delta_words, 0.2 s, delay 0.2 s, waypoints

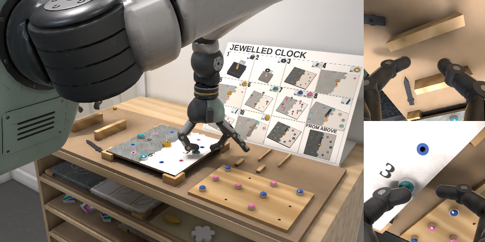R 54 418 858, -1 100 0, 99 1 13, 27, tips 0 -24 128, 23 102 129, 0 21 130, -23 102 129. L -297 374 1096, 0 100 0, 88 0 48, 33, tips 0 26 145, 23 -101 131, 0 -25 147, -23 -102 129. Base. Camera 465, 0 36 93, 100 1 0

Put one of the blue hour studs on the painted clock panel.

R right 26 up 2 near 29 cw 21 tipright 1 close 7t500503501i500501500m500499500r500501500 L up 1 near 1 tipaway 0 close 1t500500500i500497497m500500500r500499500 B500501500
